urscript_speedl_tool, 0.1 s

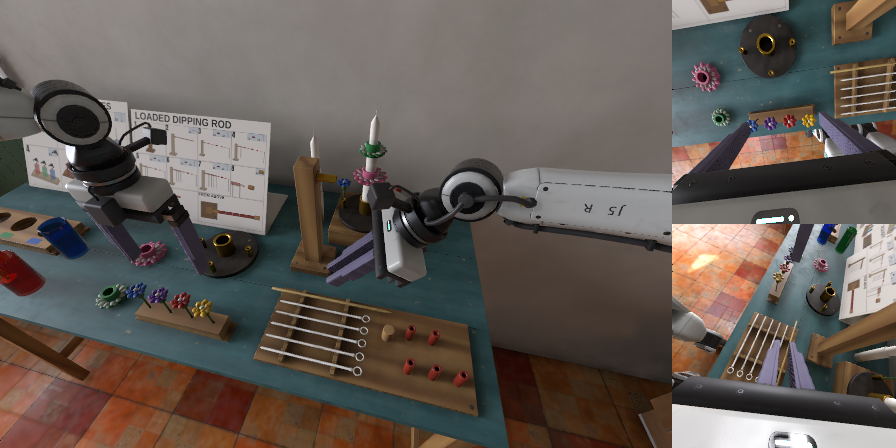R 0 392 293, -60 79 13, 3 -14 99, 15. L -303 383 318, 0 100 0, 98 0 -22, 128. Base. Camera 553, 0 68 73, 100 0 0

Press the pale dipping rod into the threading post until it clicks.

speedl(in_tool([-0.080, 0.075, 0.191, 0.02, 0.33, 0.75]), a=5) # right
rq_move(224) # right
speedl(in_tool([0.000, 0.000, 0.000, 0.00, 0.00, 0.00]), a=5) # left
rq_move(0) # left
set_base([0.000, 0.000, 0.00])
